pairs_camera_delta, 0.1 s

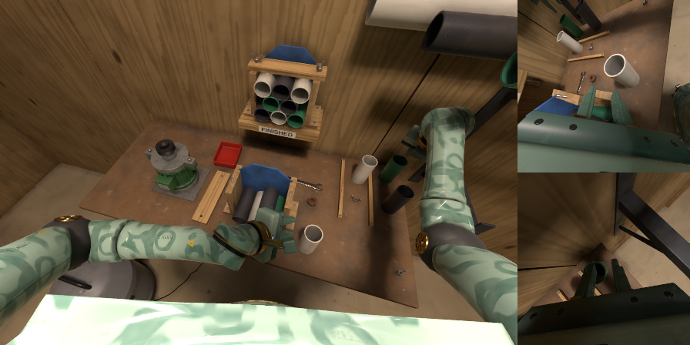R 502 -54 674, 34 27 90, 69 59 -43, 28. L 80 141 550, 65 3 76, -19 97 13, 28. Base. Head 3 54. Camera 664, 0 -59 -81

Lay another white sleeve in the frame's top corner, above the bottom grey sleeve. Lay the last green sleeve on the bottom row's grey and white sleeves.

R: position x=+0 y=+0 z=+0 | L: position x=+25 y=-5 z=-4 rotation rx=-13.5 ry=-6.6 rz=+5.1 | base forward=+0 left=+0 turn_left=+0.0 | head pan=+0.2 tilt=+0.1
